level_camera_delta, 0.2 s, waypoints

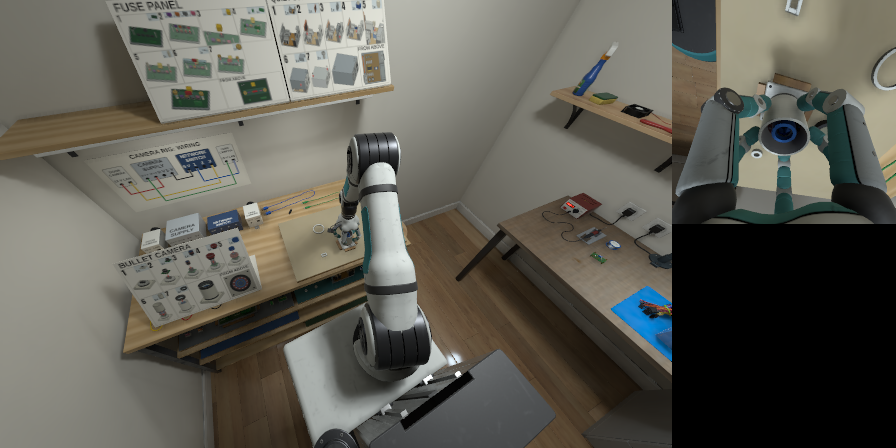R 53 869 637, 0 100 0, 26 0 96, 60, tips 0 -38 147, 36 -12 146, 23 31 147, -22 31 147, -36 -12 147. Base. Camera 952, 0 78 63, 100 0 0

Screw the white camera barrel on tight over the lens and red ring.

R500500501500449500499t500500499i500500499m499500500r500500500l500500500 B500500500
